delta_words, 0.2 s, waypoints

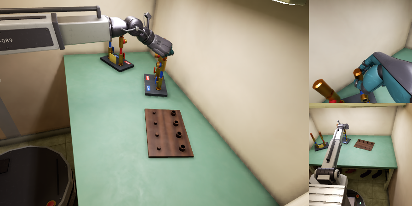R 113 348 830, 31 67 67, 90 1 -43, 18, tips 15 29 122, 23 61 123, 6 63 123, -8 29 64, -17 30 57. Base. Camera 605, 10 64 76, 99 -15 0

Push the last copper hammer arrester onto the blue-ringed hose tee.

R left 1 down 8 tipaway 1 close 14t503533485i498485495m499484493r500500500l501499502 B500500500
